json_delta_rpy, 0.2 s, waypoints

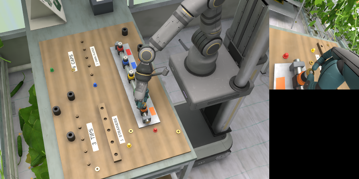R 397 166 94, -12 9 -99, 71 71 -2, 6, tips 15 25 91, 15 49 92, 6 37 54. Base. Camera 626 767 1135, -17 -54 -82, -95 30 0

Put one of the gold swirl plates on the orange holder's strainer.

{"arm": {"position": {"x": 0.3, "y": 0.3, "z": -0.8}, "grip": 0.00, "thumb": {"thumb_x": 1.0, "thumb_y": 7.0, "thumb_z": -3.1}, "index": {"index_x": 1.2, "index_y": -6.8, "index_z": -3.3}, "middle": {"middle_x": 0.0, "middle_y": 0.0, "middle_z": -0.1}}, "base": {"forward": 0.0, "left": 0.2, "turn_left": 0.0}}
